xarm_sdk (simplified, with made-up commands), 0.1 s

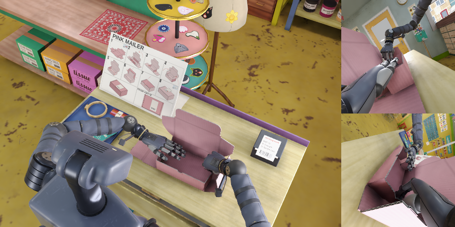R 557 -124 901, 40 1 -92, -1 100 1, 0, tips 13 41 123, 23 53 125, 6 55 124, -10 42 56, -22 42 51. L 494 82 865, -9 -53 -84, -17 84 -52, 30, tips 56 -103 75, 27 -143 97, 4 -153 102, -18 -145 98, -38 -123 85. Base. Camera -199 -405 2190, 54 35 -76, 56 -83 1
right.set_servo_cartesian([556.9, -124.2, 901.0, 179.4, 23.6, -179.5])
right.set_gripper_position(0)
right.move_thumb(13.4, 41.1, 123.2)
right.move_index(23.5, 52.6, 124.6)
right.move_middle(6.3, 54.6, 123.7)
right.move_ring(-9.7, 42.3, 56.3)
right.move_little(-22.0, 41.6, 51.4)
left.set_servo_cartesian([493.8, 81.6, 864.5, -148.5, -9.6, -174.1])
left.set_gripper_position(266)
left.move_thumb(55.8, -103.3, 74.6)
left.move_index(27.0, -143.3, 96.9)
left.move_middle(4.1, -153.4, 101.8)
left.move_ring(-17.9, -144.8, 97.6)
left.move_little(-37.9, -123.2, 85.3)
base.move(0.0, 0.0, 0.0)

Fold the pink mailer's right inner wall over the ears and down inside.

right.set_servo_cartesian([556.4, -125.2, 889.5, 179.9, 22.6, -179.2])
right.move_thumb(17.6, 59.8, 115.2)
right.move_index(21.4, 43.7, 121.0)
right.move_middle(5.3, 47.6, 120.3)
right.move_ring(-9.8, 42.4, 56.0)
right.move_little(-21.4, 40.8, 52.1)
left.set_servo_cartesian([494.6, 83.2, 846.5, -149.0, -12.3, -174.0])
left.set_gripper_position(272)
left.move_thumb(57.8, -102.3, 75.6)
left.move_index(27.1, -143.3, 96.9)
left.move_middle(4.1, -153.5, 101.6)
left.move_ring(-18.1, -144.4, 97.8)
left.move_little(-40.3, -122.6, 85.0)
